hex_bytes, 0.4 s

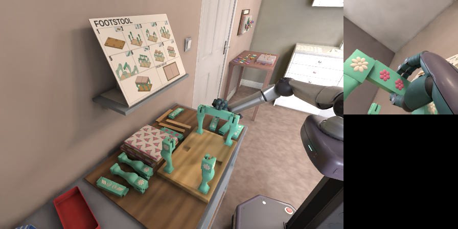R 242 462 730, -55 -2 -84, 0 -100 2, 33, tips 16 22 124, 24 70 126, 6 70 125, -10 43 56, -22 42 51. Base. Camera 659, 1 55 84, 100 -1 0

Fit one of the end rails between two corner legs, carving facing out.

8087DD804800800800CF3800800800800800800800800800800800800800800800800800800
